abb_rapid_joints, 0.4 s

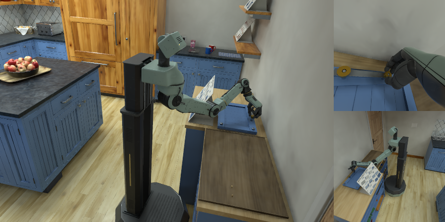R joints -56 59 60 -37 -105 62, 590 542 83, 0 0 -100, 94 -35 1, 15, tips 15 38 148, 31 71 150, 8 74 149, -13 52 68. Torso joints 503. Base. Camera 421 -1134 912, -26 84 -48, 94 33 6
MoveAbsJ [-55.7,59.0,59.8,-37.5,-104.9,61.6], vmax, fine, tool0;
g_MoveTo 15.4;
Set_thumb [14.7,38.1,147.7];
Set_index [31.5,71.1,149.9];
Set_middle [7.9,74.1,149.2];
Set_ring [-13.4,51.9,67.6];
Set_torso [502.5];
Set_base [0.0,0.0,0.0];

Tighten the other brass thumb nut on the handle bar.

MoveAbsJ [-55.6,59.5,59.6,-37.6,-105.4,61.6], vmax, fine, tool0;
g_MoveTo 18.2;
Set_thumb [14.3,36.2,147.6];
Set_index [31.8,71.6,150.0];
Set_middle [7.9,76.3,149.3];
Set_ring [-13.3,52.0,67.6];
Set_base [-0.1,0.0,0.0];
